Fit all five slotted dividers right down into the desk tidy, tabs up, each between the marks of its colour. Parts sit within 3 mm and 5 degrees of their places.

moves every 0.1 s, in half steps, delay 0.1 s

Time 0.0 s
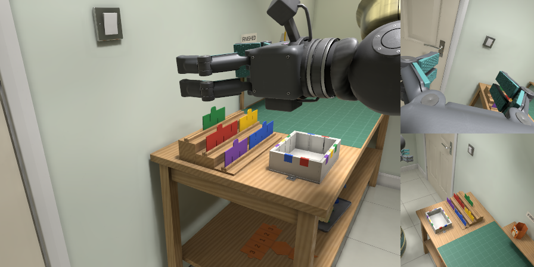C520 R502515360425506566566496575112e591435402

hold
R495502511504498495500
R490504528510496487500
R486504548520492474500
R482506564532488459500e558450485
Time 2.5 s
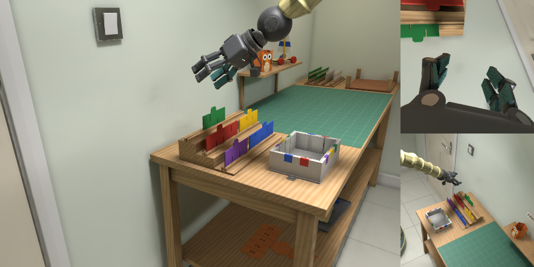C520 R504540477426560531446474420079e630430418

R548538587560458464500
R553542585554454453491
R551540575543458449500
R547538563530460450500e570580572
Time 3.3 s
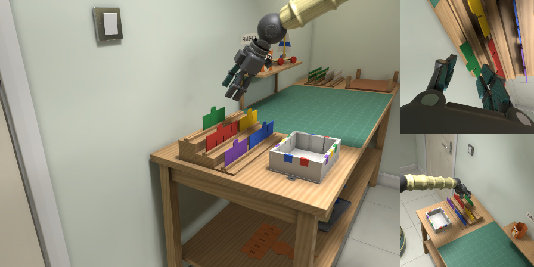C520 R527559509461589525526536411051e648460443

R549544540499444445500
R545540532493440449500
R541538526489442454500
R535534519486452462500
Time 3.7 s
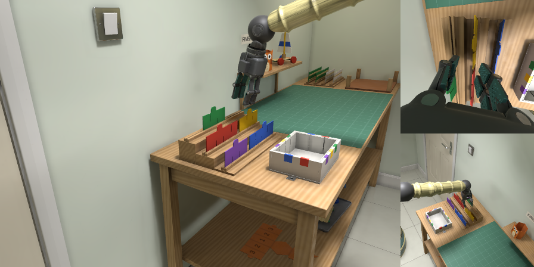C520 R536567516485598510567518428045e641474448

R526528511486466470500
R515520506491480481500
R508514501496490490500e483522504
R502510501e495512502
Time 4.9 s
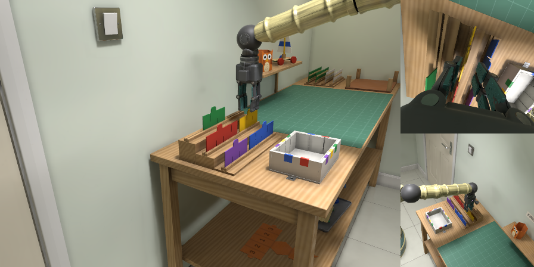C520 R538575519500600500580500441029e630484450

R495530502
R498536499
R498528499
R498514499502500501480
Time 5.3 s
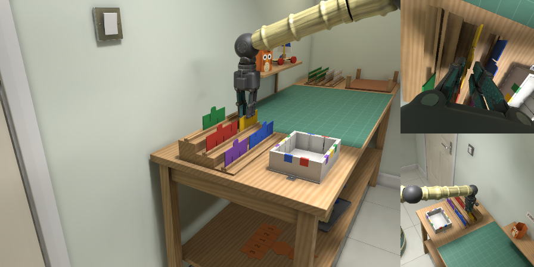C520 R537582519500600500580500441017e629488450

R500504500
hold
R500500500
R498496499
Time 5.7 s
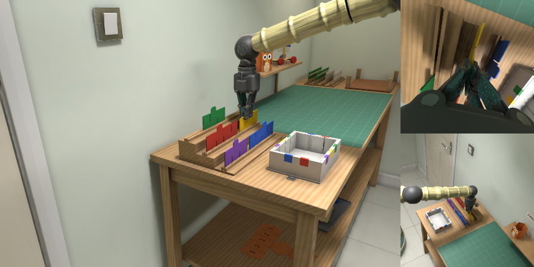C520 R537582519500600501580501441002e629488451

R499478497
R502458496500504500500e512480496
R514440482500516500500
R529436462500532500500
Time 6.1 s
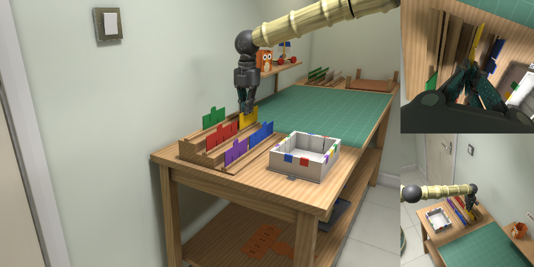C520 R539572516500600501575501434002e632482450

R546448437500552500500
R556466417498568499500e566414476
R564480408498576499500e567416469
R568488405498580499500e558416464
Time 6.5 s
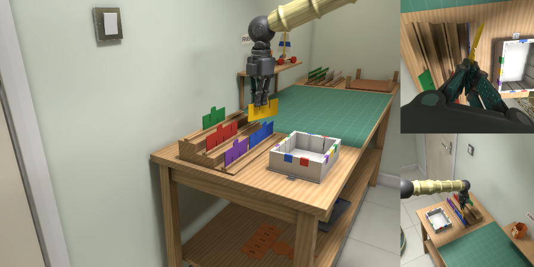C520 R550566501499600502539502408002e646463444

R566492404498580499500e550416458
R566492404498582499500e540416451
R559496414498578499500e527424451
R553500425498576499500e515432452
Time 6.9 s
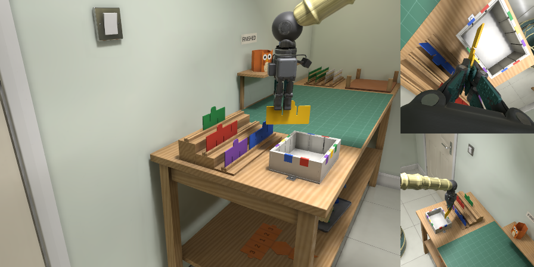C520 R563565481499600502480501402002e655444433

R543506438496566498500
R533510451498550499500
R522514468498534499500
R514516482499522497500
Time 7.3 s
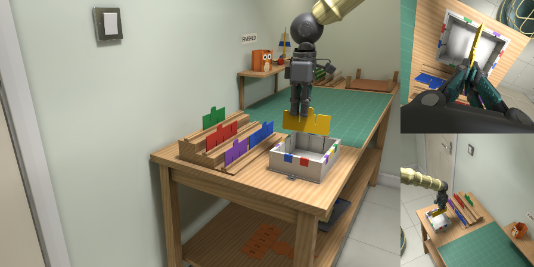C520 R571567469500600500442500418002e655435426

R506516492
R502514496500502500500
R500510500
R500506500
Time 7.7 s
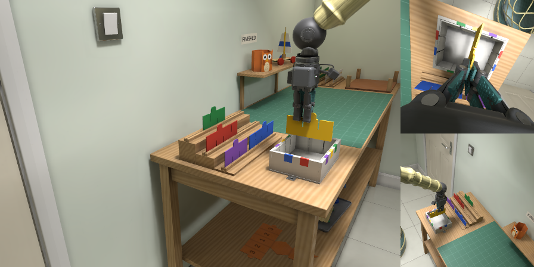C520 R572570468500600500440500420002e653435426

hold
hold
hold
hold
R497512501
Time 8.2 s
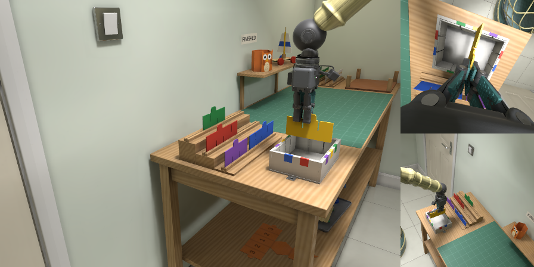C520 R572570468500600500440500420002e653435426

R496524500
R496524500
R498516499
R501512498
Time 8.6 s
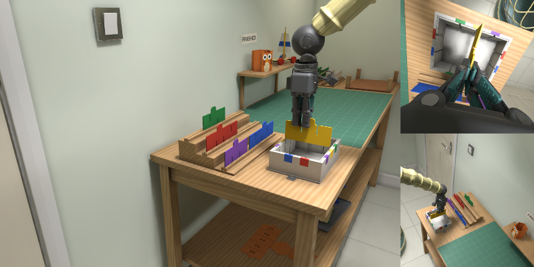C520 R571574469500600500440500420002e651437428

R500512500e501508507
R498512499
R500512500
hold
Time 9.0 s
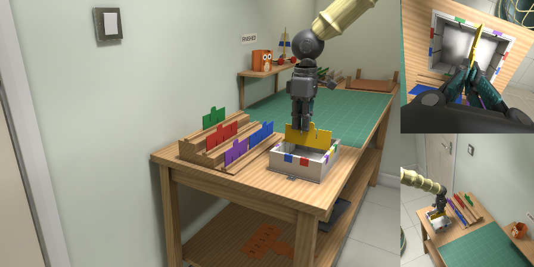C520 R571577469500600500440500420002e650439429

hold
hold
hold
R498518499
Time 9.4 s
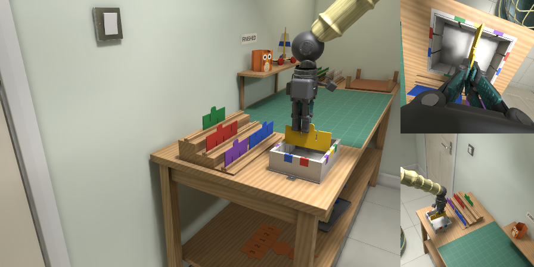C520 R571578469500600500440500420002e650439429

R498536499
R500544500
R500544500
R500536500
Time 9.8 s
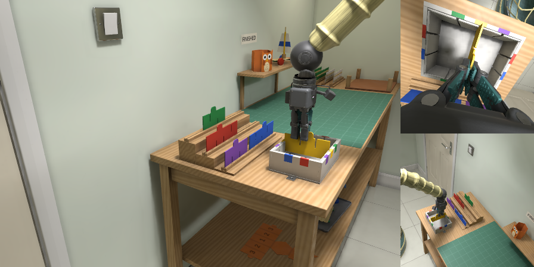C520 R571587469500600500440500420002e646443432

R498528499502498501500e494516510
R500520500
R500512500500500500512
hold
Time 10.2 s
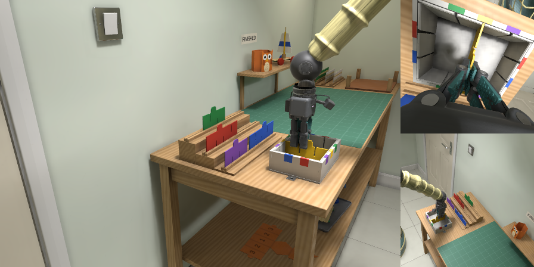C520 R571591469500600500441500419003e645445434

hold
hold
R500496500
R500476500
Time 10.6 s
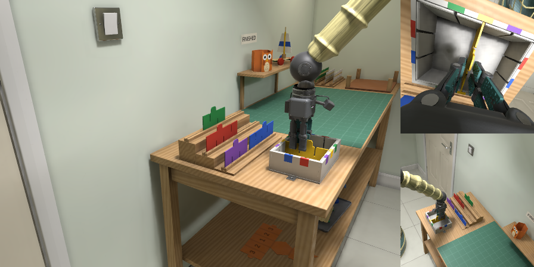C520 R571591469500600500441500419018e645446434

R498454499500500500512
R497432501500494500500
R494426508500486500500
R479442535500466500500e534508507
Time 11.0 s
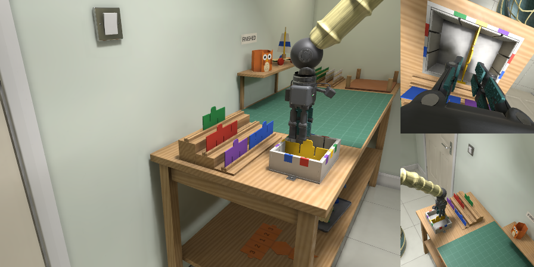C520 R570576471499600501448501415030e650440430

R463466558498442499500
R455494577498424499500
R449508581498416499500
R451514577500412500500e489588552
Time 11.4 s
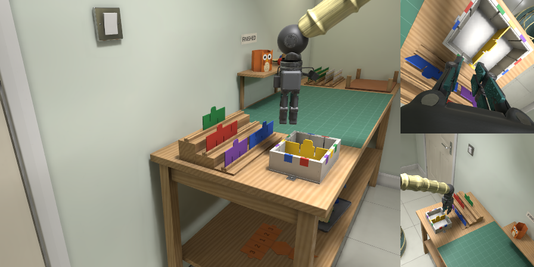C520 R561574485500600500495500400030e652453439

R454514574499412502500
R462514566499414502500
R466514555501418503500
R469512543502428501500
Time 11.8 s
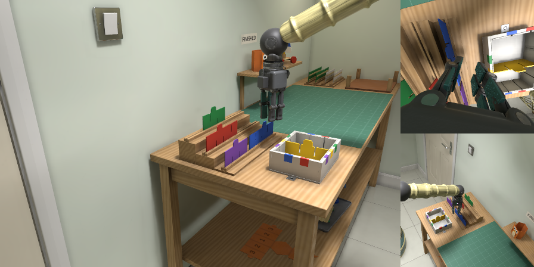C520 R553577499500600499556499417030e648469447

R477512536502444501500e484546517
R483512525502462501500
R491512516502476501500
R496510505
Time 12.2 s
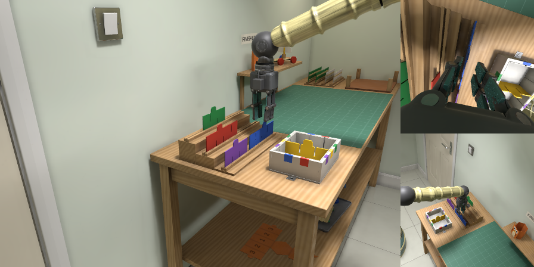C520 R549579505500600500579500439030e645477450

R497508501500498500500
hold
hold
hold
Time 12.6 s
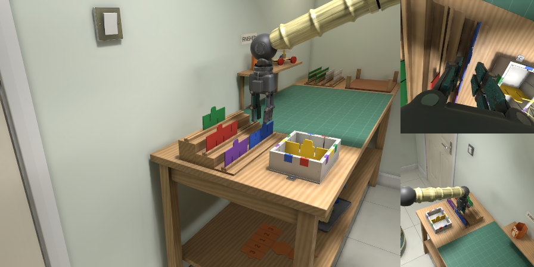C520 R549580506500600500580500440030e645477450

hold
hold
R500516500502498501500
R500530500501498503490
R500540500501500503500
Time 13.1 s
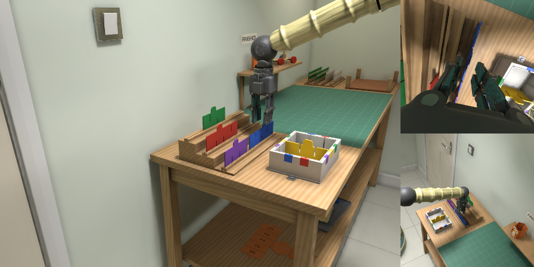C520 R549585506499600500581501441023e645479450

R500540500
R498528499
R498514499500500500480e500514504
R500506500
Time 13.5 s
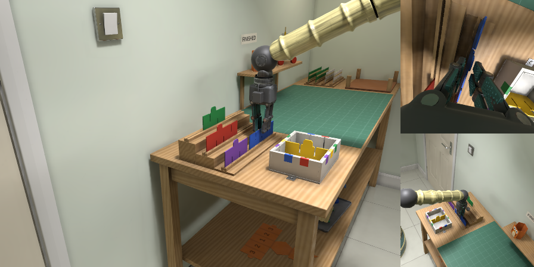C520 R549590506499600501580501441008e644482451

hold
hold
R500496500
R501480498
R503458493
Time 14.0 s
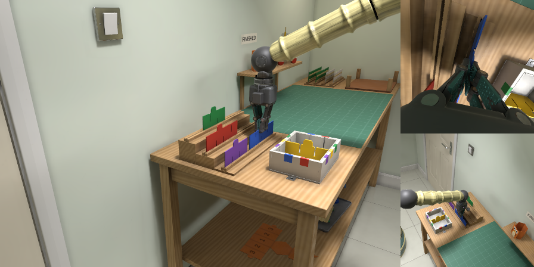C520 R549590506499600501580501440002e644482451

R517444468
R535442441e555442482
R552446417e570436477
R559454405e574434472
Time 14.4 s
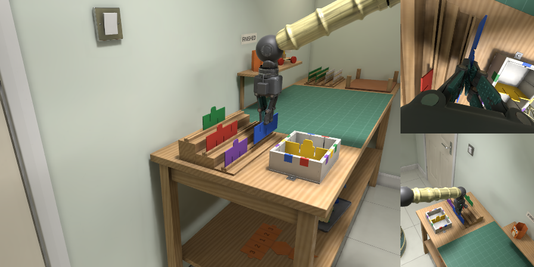C520 R554578497499600502580502441002e655469447

R557460405497500497500e568442472
R553466409e562450471
R546476426e551462476
R538484440e541472480
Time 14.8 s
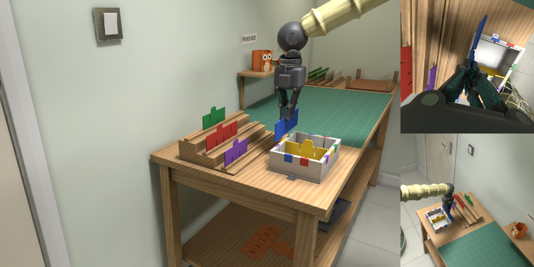C520 R566570477499600501580501441002e669457441

R527492457
R516500472
R505508487
R502510496
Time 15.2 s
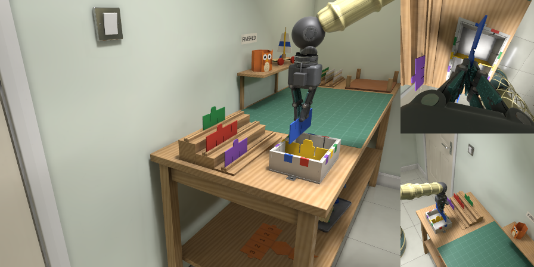C520 R571569468500600501580500441002e673455439

R500510500
hold
R499502497
hold
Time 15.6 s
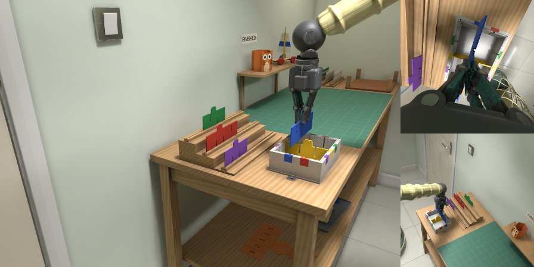C520 R572571468500600500580500441002e672455439

R500500500
hold
R500502500
R500510500
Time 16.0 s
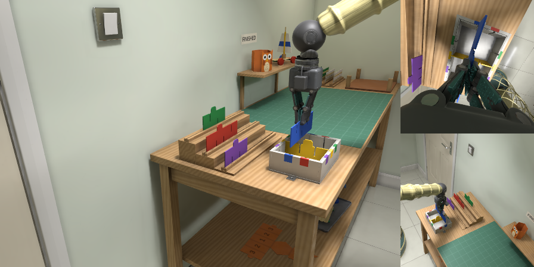C520 R572571468500600500580500441002e672455439

R499518497
R499520497502500501500
R500516500
R500512500
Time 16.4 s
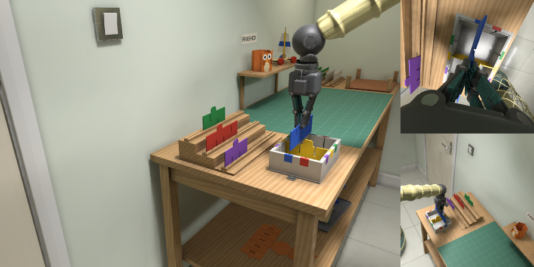C520 R571574468500600501580501441002e671457440

R500510500
R500512500
R500512500e501512507
hold
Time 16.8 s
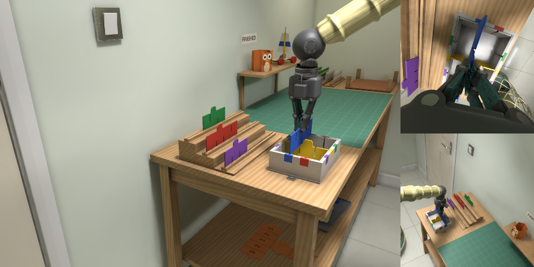C520 R572578468500600501581501441002e671458441

hold
hold
R498516499
R498536499
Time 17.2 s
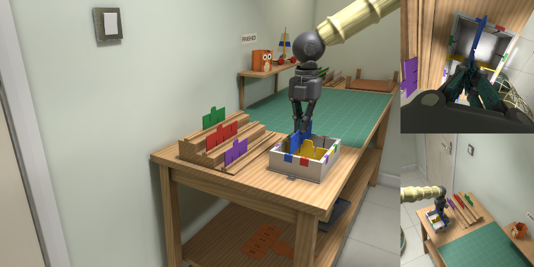C520 R572578468499600501580501441002e670459441

R500546500
R500544500
R500536500
R498530499e496520509
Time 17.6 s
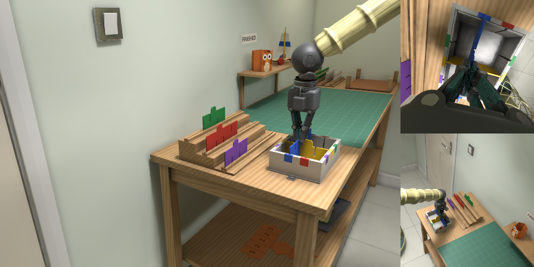C520 R572588468500600501580501441002e667463444

R498520499e500514506
R500510500500500500512
hold
R500504500
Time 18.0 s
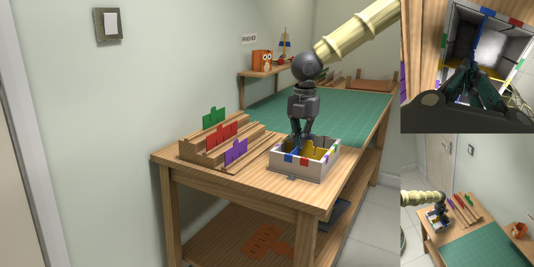C520 R571591468500600501580501441018e667465445

hold
R500496500
R498476499
R498452499500500500512
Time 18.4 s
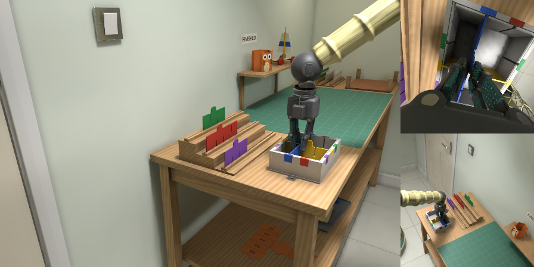C520 R571590468500600501580501441018e667464444

R497426501
R489410506e518468482
R461410527
R433426548
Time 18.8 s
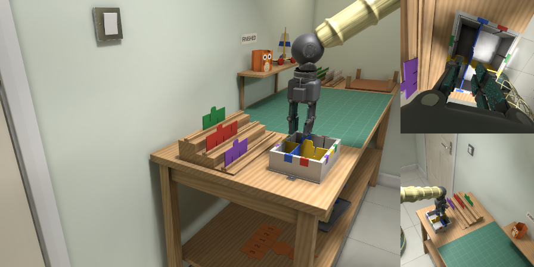C520 R570574470499600501580501441030e669457441

R409456562
R398480568e407532520
R394492573
R395494576500500500500
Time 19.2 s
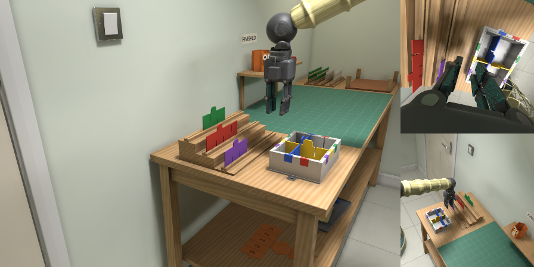C520 R550565484500600500580500441030e650462444

R394494573
R395494571e391556507
R400496569e394562504
R411498563
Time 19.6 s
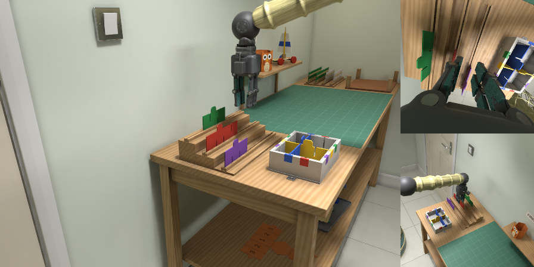C520 R527563500500600499580499441030e626474445

R425498551
R438502539
R457506530
R473508519
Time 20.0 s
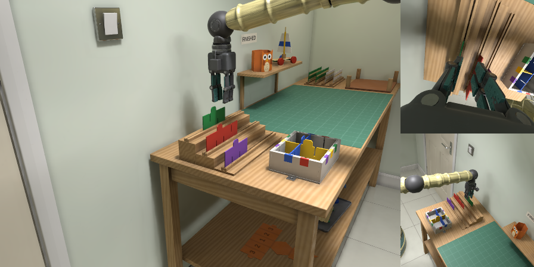C520 R512563510500600499580499441030e608484443

R487510510
R497508503
R500504500
R500502500
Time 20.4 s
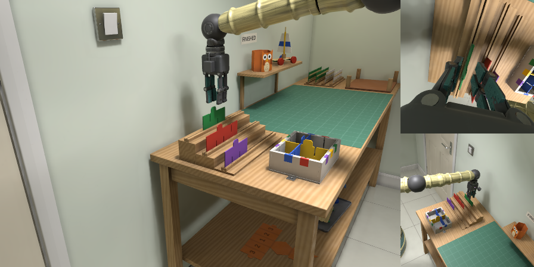C520 R510564512500600500580500441030e606486443

hold
hold
R502514501
R502530501500500500490
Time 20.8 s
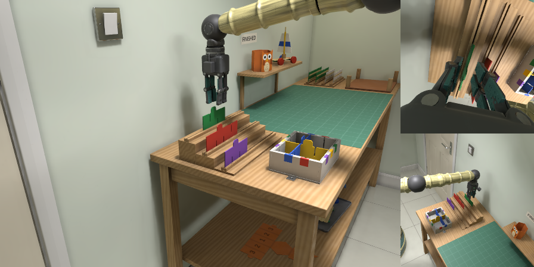C520 R510567512500600500580500440030e606487443

R503540499
R501540498
R500530500501500503500
R500516500501500503480e508512508
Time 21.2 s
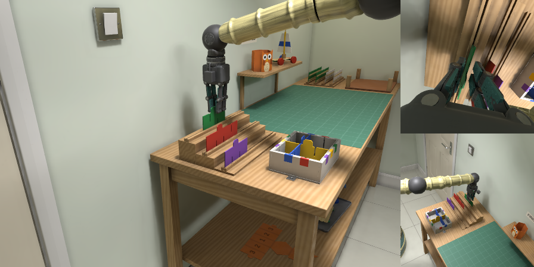C520 R510574512499600500580501441020e606490444

hold
hold
hold
R500496500
R500478500
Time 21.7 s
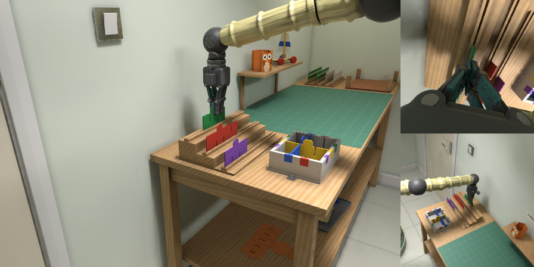C520 R510574512499600501580501441002e607491445

R503456499500498500500
R515434491500488500500
R534424481500474500500
R565436469498456499500e587438510
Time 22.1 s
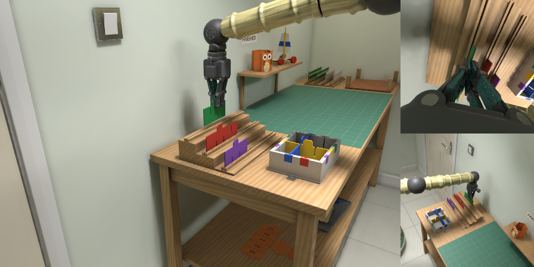C520 R514562510499600501586502449002e613482444

R592458456498442499500e617444516
R606484449498436499500e632454516
R612502445496434498500e631470513
R610514444496432498500e628484510
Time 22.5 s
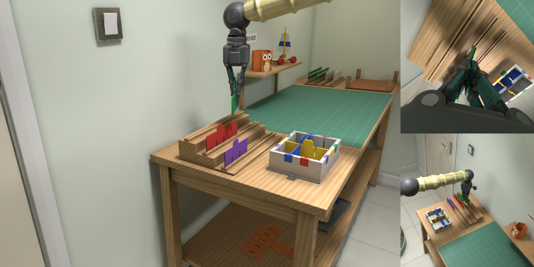C520 R535556500499600501600501492002e640471447

R608524443496430498500e623496506
R607526445496432498500e618502502
R607528447498432499500e616508498
R599526450498434499500e608512495
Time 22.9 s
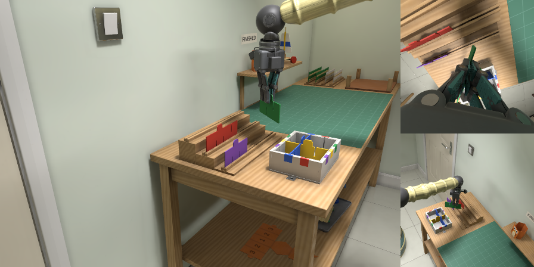C520 R556561489499600501593501537002e667470447

R588526454498436499500e594516493
R572524463499446497500e574516494
R557520472499458497500
R539516479498470499500
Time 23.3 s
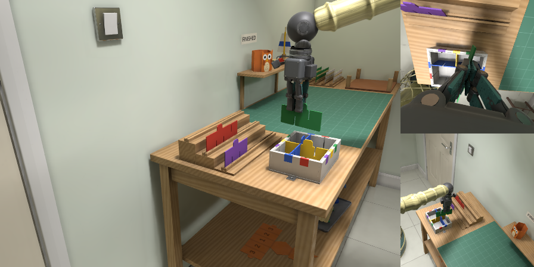C520 R575567479499600501566500575002e684473445

R525516487498482499500
R511514494498492499500
R503514497
R500510500
